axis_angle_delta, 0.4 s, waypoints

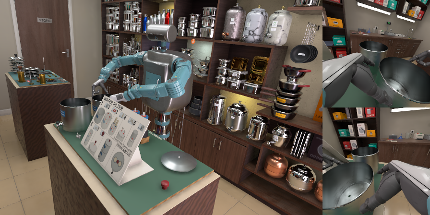R 459 -186 163, 0 67 -74, 100 -1 0, 71, tips 16 -13 123, 15 104 124, 6 43 75. L 460 11 162, 0 -77 -64, -100 1 0, 72, tips 15 12 123, 15 -105 124, 7 -44 74. Base. Camera 1022 1258 632, -59 -74 -34, -80 60 7

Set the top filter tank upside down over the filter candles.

right position: -0.1 1.1 -5.6; rotation: 0.14 -0.96 -0.23 0.1; gripper: 7.1; thumb: 0.0 0.1 0.0; index: 0.0 0.2 0.0; middle: 0.0 0.1 0.0
left position: -0.1 -1.1 -5.6; gripper: 7.1; thumb: 0.0 0.0 0.1; index: 0.0 0.0 0.0; middle: 0.0 0.0 0.0
